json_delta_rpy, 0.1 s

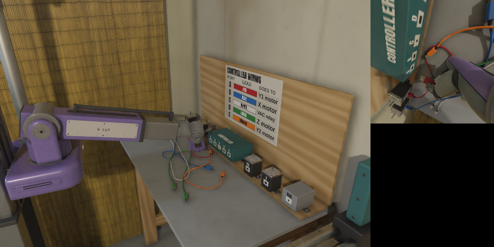R 716 195 67, 28 95 -16, 6 -18 -98, 0, tips 17 39 121, 16 62 122, 7 33 70, -8 29 64, -17 31 56. Base. Camera 253 -1021 716, 28 88 -39, 95 -32 -4

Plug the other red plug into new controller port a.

{"arm": {"position": {"x": 4.9, "y": 0.8, "z": -4.3}, "rotation": {"roll": 0.8, "pitch": 0.2, "yaw": -0.2}}}
